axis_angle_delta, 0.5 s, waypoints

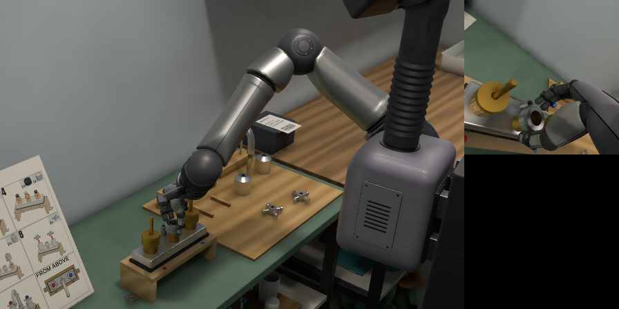R 468 55 129, 0 -1 -100, 84 -54 1, 43, tips 13 11 105, 20 67 105, 6 67 105, -9 34 55. Base. Camera -210 1127 928, 41 -79 -45, -87 -49 7

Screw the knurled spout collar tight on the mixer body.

position: -0.2 0.0 0.0; rotation: 0.00 0.01 1.00 72.3; gripper: 4.3; thumb: 0.0 0.0 0.0; index: 0.0 0.0 0.0; middle: 0.0 0.0 0.0; ring: 0.0 0.0 0.0
base: 0.0 0.0 0.0
